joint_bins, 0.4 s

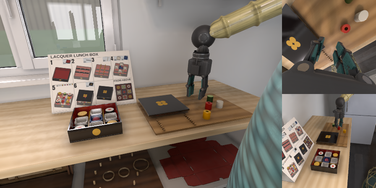R joints 133 31 51 115 -62 -64 112, 647 -75 104, 3 1 -100, -72 -69 -3, 39. Torso joints 525. Base. Camera 29 233 356, 93 -10 -36, -11 -99 -3

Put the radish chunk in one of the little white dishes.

137 148 108 126 128 124 157 89 128 128 128 128
